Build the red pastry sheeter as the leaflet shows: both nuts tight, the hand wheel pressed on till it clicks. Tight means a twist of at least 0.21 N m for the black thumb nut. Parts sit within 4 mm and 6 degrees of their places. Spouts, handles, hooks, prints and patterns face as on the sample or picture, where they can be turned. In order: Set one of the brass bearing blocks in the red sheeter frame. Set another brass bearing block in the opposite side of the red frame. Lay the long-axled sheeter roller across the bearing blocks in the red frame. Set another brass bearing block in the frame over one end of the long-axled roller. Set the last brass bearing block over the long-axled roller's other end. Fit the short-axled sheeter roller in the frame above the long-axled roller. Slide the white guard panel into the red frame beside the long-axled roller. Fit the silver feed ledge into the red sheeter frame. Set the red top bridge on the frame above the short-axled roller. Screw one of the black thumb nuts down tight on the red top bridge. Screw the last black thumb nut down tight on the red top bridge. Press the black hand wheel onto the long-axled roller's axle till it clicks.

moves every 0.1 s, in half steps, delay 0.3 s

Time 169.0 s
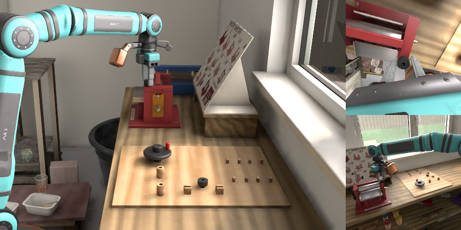C520 R479628669500600500549500413039

R499498498500546500461
R499498498500592500500
R497498499500626500500
R497498499500636500500
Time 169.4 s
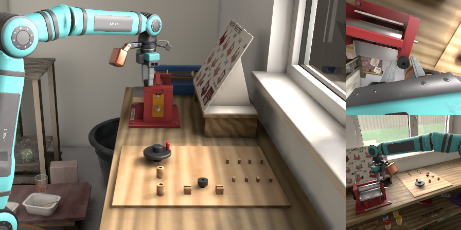C520 R479627669500600500538500407031

R497498499500638500500
R497498499500640500500
R497498499500640500500
R497498499500640500500
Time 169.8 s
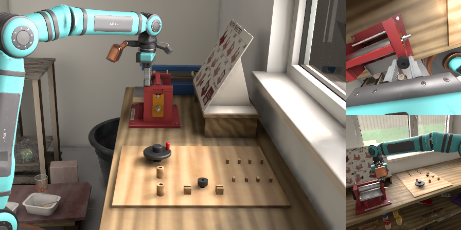C520 R479627669500600500471500404030

R497498499500640500500
R497498499500640500500
R497498499502640499500
R497498499502640499500
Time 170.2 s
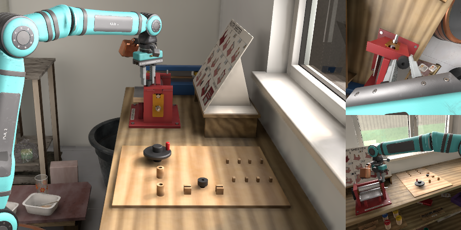C520 R479627669500600500410500457030

R497498499502640499500
R497498499502640499500
R497498499502640499500
R497498499502638499500
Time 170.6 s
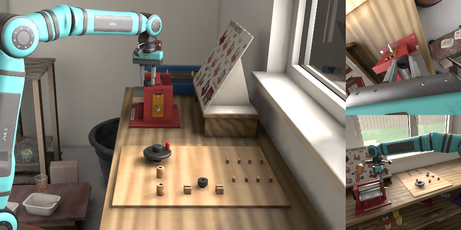C520 R479628669500600500407500537030

R497498499502638499500
R497498499502640499500
R497498499502640499500
R497498499502640499500
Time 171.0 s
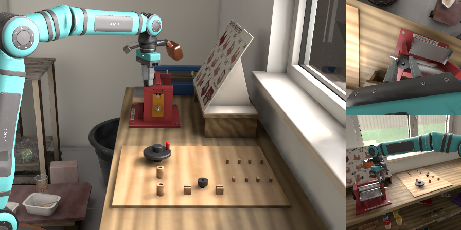C520 R479628669500600500463500593030

R497498499502640499500
R497498499502640499500
R497498499500640500500
R497498499500638500500
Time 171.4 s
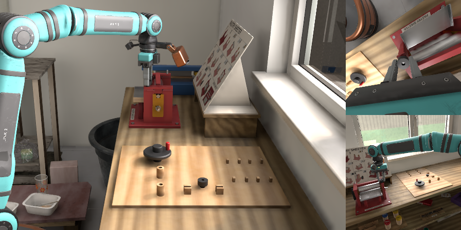C520 R479628669500600500553500585030

R497498499500638500500
R497498499500640500500
R497498499499640498500
R497498499500634500500
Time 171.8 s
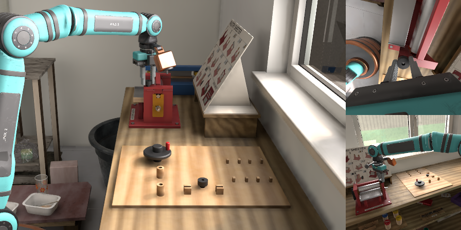C520 R479628669499600500595500530030

R497498499500492500500
hold
hold
R497498499500456500500
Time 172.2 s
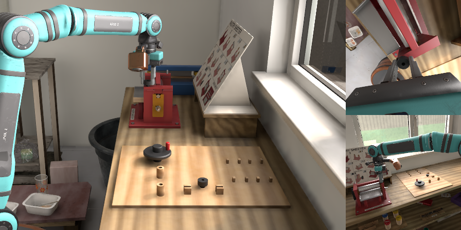C520 R479628669500600500594500466030

hold
R497496499500492500512
hold
hold
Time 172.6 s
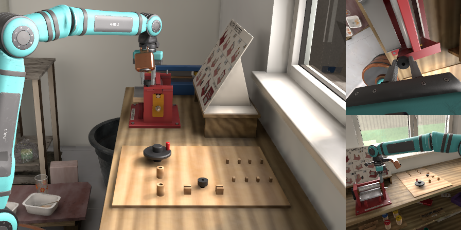C520 R479628669500600500600500492030

hold
R498474497
R498454497500498500500
R502442487500492500500
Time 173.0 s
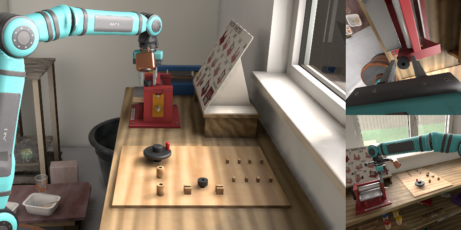C520 R479628669500600500600500494042

R507448472500484500507
R517472452500472500500
R525496433502460499500
R527516422500454500500
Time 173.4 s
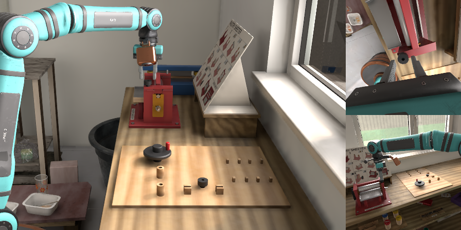C520 R480619667499600500600501500049

R530522418499450498500
R530524418499450498500
R531522417499450498500
R530524418499452498500
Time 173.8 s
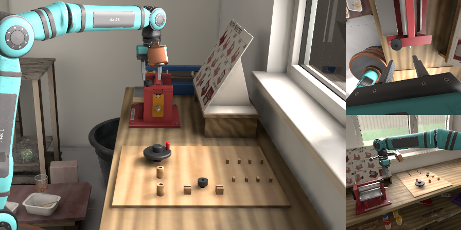C520 R485622654499600500596501526049

R531524417499452498500
R530524418499452498500
R530524418499450498500
R530524418499450498500
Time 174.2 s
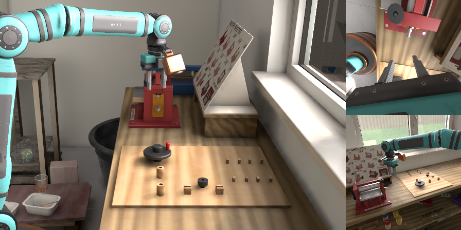C520 R491626640500600500585500553049

R531524417500450500500
R531522417500452500500
R531524417500452500500
R530524418499452498500
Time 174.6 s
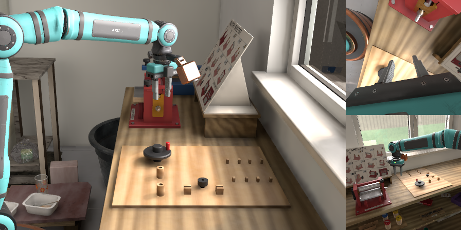C520 R495630628500600500568500573049

R530524418499450498500
R530524418499450498500
R531522417501450497500
R531522417501452497500
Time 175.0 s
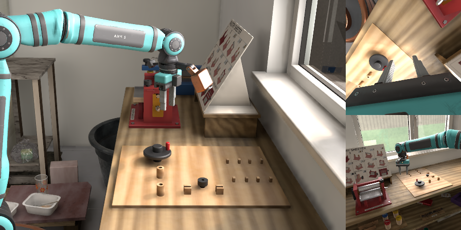C520 R500635614500600500545500589049

R530524418499452498500
R530524418499450498500
R532524419500450500500
R531524417500450500500
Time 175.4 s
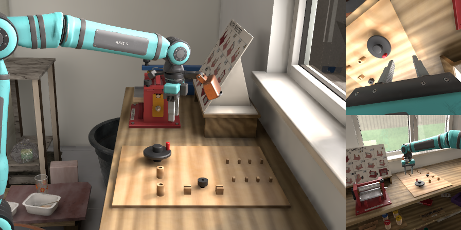C520 R506639601500600500517500599049

R531524417500452500500
R530524418499452498500
R530522418499450498500
R530522418499450498500
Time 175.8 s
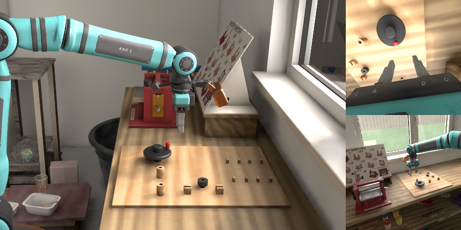C520 R511644587500600501487499599049

R531524417499450498500
R531524417500452500500
R531526417498452501500
R530524418498450501500
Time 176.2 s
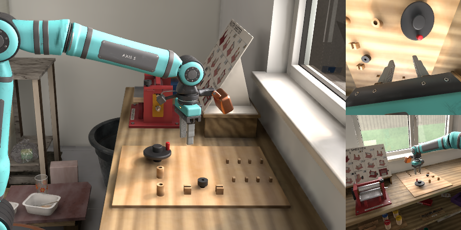C520 R517648573501600500459500591049

R530524418499450498500
R530522418499450498500
R530524418499452498500
R530522423500454500500
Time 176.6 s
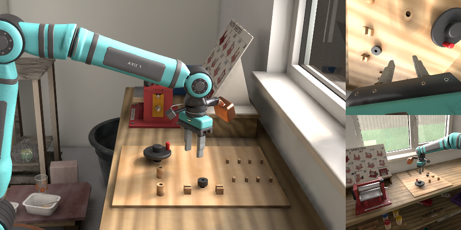C520 R522653559500600500435500576049

R527520429500458500500
R520514445500468500500
R512510462499478498500
R506504480499488498500
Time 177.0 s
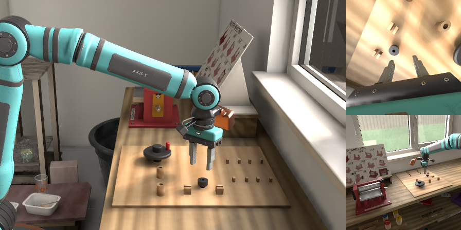C520 R527657546500600501416500555049

hold
hold
hold
hold
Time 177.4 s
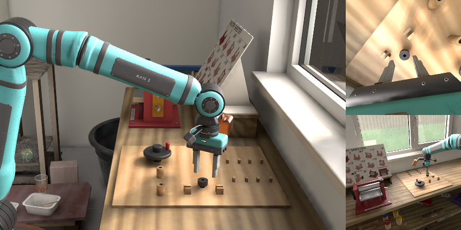C520 R529659541501600500411501546049

R491508496
R485520495499500503500
R485532495
R491536496
R494532499
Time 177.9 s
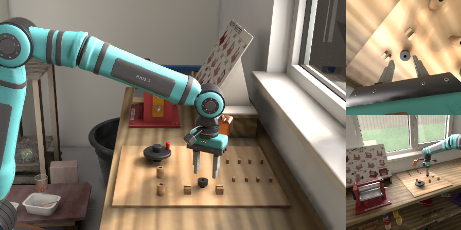C520 R528661541500600500411500546049

R497524499
R497512499
hold
hold
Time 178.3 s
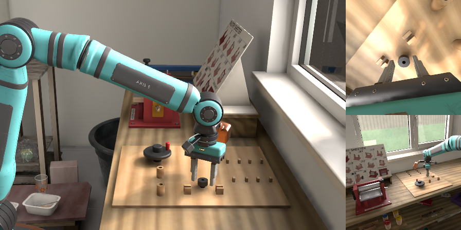C520 R527666541499600500411500546049

R497498499502500499460
R499498498502500499460
R499498498500500500460
R499496498500500500490
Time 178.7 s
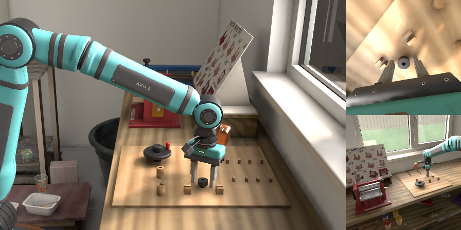C520 R527667541500600500411500546044

R497496499500500500490
R497496499500500500490
hold
hold
hold
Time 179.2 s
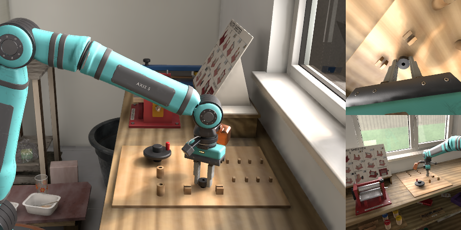C520 R527667541500600500411499546029

hold
R497480502
R495460508499496498500
R492446529499486498500
R489442554500476500500
R484448580500464500500
R481456599500458500500
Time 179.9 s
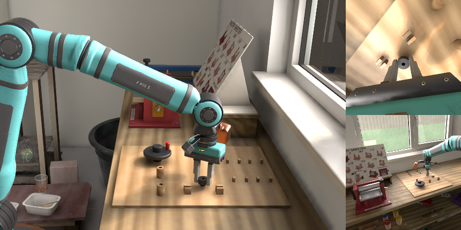C520 R527662542500600500410500544029

R479462607502452499500
R478464610503452501500
R477464611503450501500
R477464611501450502500
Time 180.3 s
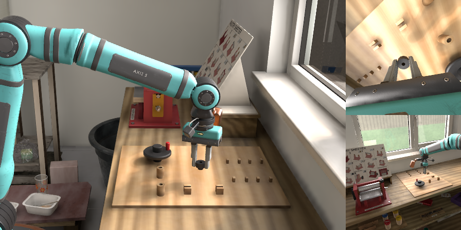C520 R525655555500600499403500526029

R477464611500450500500
R478464610500452500500
R479462611502452499500
R477464611501452502500
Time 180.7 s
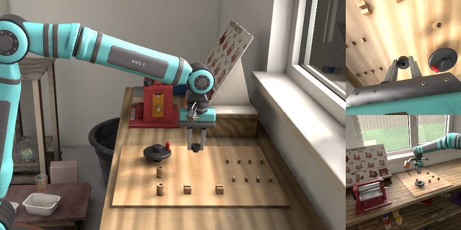C520 R521649576500600499400500493029

R477464611501450502500
R477464611501450502500
R477464611502450499500
R478464610502452499500
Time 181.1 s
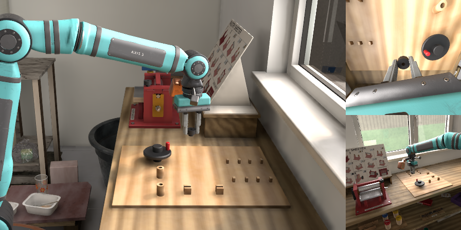C520 R518643595500600499406500465029

R478464610500452500500
R478464610501450502500
R477464611501450502500
R477464611500450500500
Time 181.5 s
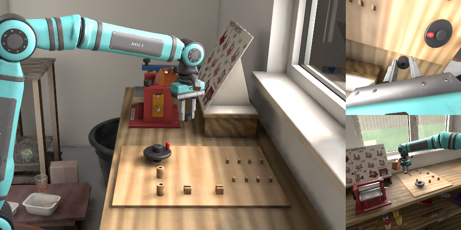C520 R515638614500600499421500439029

R477462611502452499500
R477464611500452500500
R478464610501450502500
R478464610500450500500
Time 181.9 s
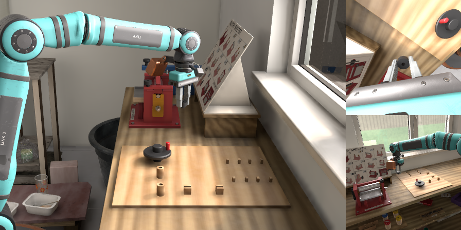C520 R512633631500600499439499421029

R478464610502450499500
R477464611502452499500
R477464611500452500500
R478464610500452500500
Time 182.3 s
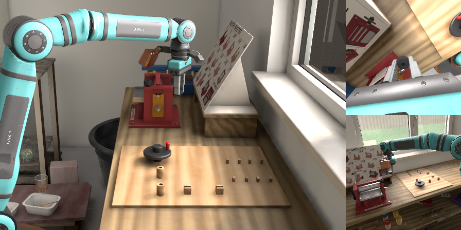C520 R509626652500600499468499405029

R478464610500450500500
R477464611502450499500
R477464611500450500500
R477464611500450500500
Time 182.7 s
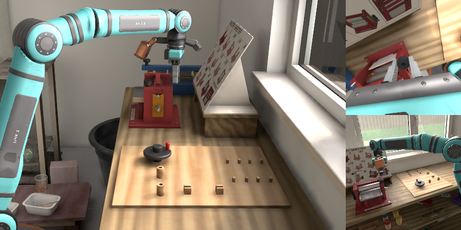C520 R506622669500600499492499400029

R477464611500450500500
R478464610501452502500
R478464610502452499500
R477468608502452499500
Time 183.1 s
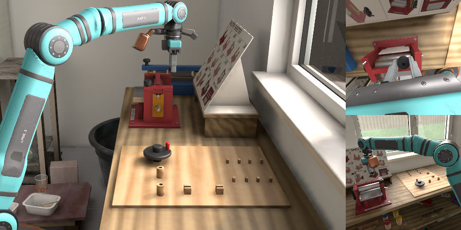C520 R503616688500600499522499402029

R478482598502456499500
R480502585500462500500
R487530562500472500500
R490548544500480500500
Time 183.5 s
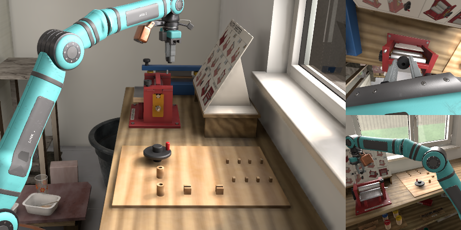C520 R500610706500600500549499413029

R493550523
R495542510
R497526502500498500500
hold
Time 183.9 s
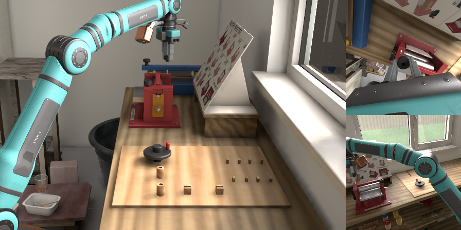C520 R498616717500600499562499422029

hold
hold
R500504500
R501510502
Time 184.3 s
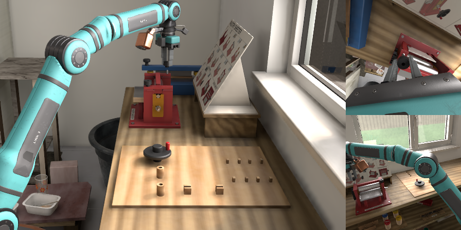C520 R498620718500600500564499423029

R503516501
R500514500
R499512498
R496510498
hold
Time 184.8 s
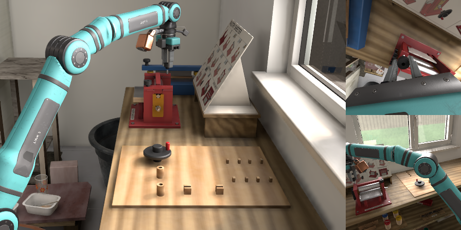C520 R499623718500600499564499423029

hold
hold
hold
hold
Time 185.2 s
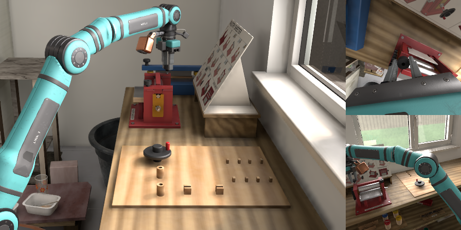C520 R499625718500600499563499423029

R497504499
R497508499501508502500
R499508498501546502500
R498504497500590500500
R498500497502622499500
R498498497502636499500
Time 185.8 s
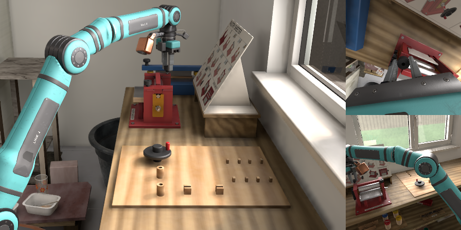C520 R499626718500600500561500421029

R498498497502640499500
R498498497500640500500
R498498497500640500500
R498498497500640500500
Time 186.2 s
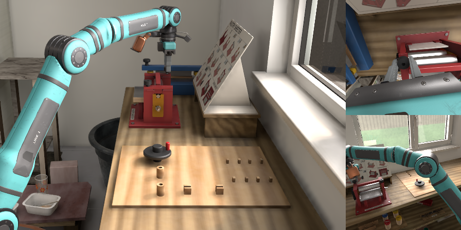C520 R499626718500600500487500401029

R497498495500640500500
R495498496500640500500
R495498496500642500500
R495498496500642500500
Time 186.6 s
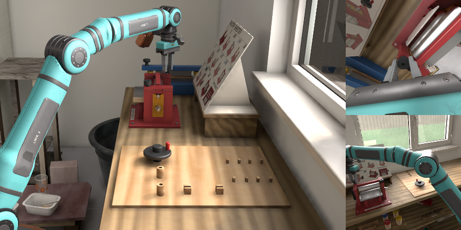C520 R499626718499600500425500434029

R495500496500642500500
R495500496500640500500
R494500499500640500500
R494500499500640500500
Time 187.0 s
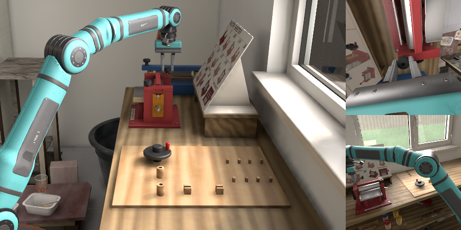C520 R498626718500600500401500511029

R494500499500640500500
R494500499500640500500
R494500499500640500500
R496500500500642500500
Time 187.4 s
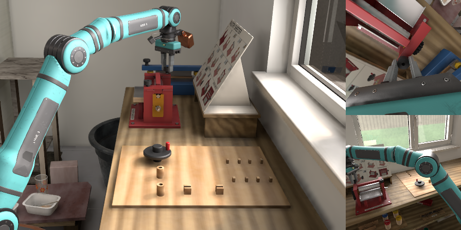C520 R498626718500600500450500586029

R496500500500642500500
R496498500500642500500
R496498500501640502500
R497498499501640502500
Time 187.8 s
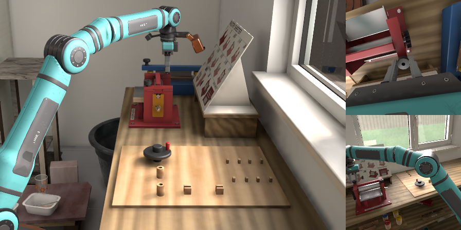C520 R498627718500600500530500595029

R497498499501640502500
R497498499501640502500
R498498501500640500500
R498498501500632500500
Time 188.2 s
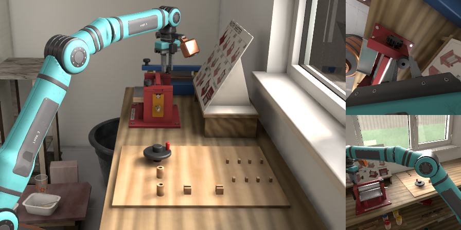C520 R498627718500600500586500552029

R497498499500594500500
R497498499502550499500
hold
hold
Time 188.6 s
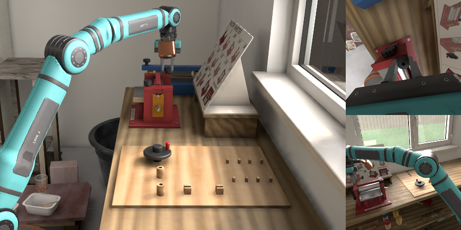C520 R498627718500600499597500475029

hold
hold
R497498499500456500510
R497498499500410500500
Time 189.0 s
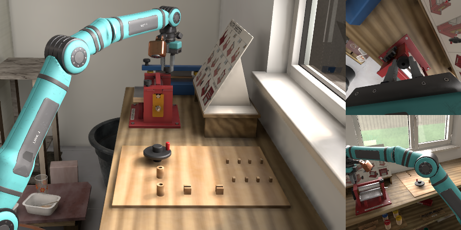C520 R499627718500600500593500462029

R497498499500374500500
R499496498502364499500
R497496499502362499500
R496496498502360499500
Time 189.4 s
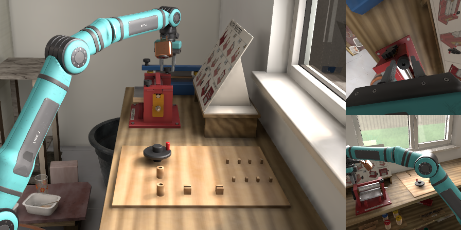C520 R498627718500600499600500501039

R496496498500360500500
R496496498500360500500
R499496498500360500500
R499496498502360499500
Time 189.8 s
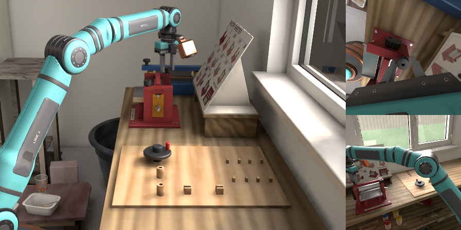C520 R498627718499600500567500574039

R499496498502360499500
R496496498502360499500
R496496498502360499500
R496496498502362499500
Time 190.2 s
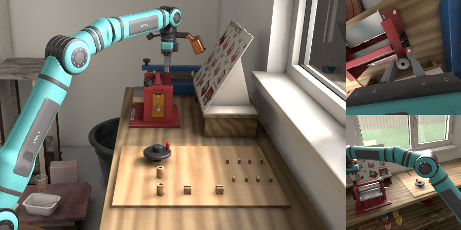C520 R499627718499600500491500600039

R497496499500362500500
R497496499500360500500
R497496499500360500500
R498496497500360500500
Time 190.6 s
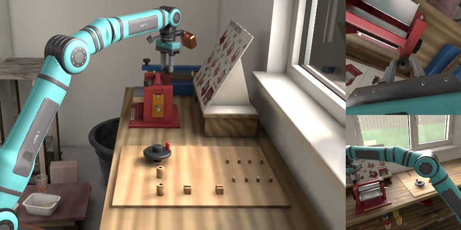C520 R498626718500600500415500553039

R498496497500360500500
R499496498500360500500
R497496499500360500500
R497496499500362500500
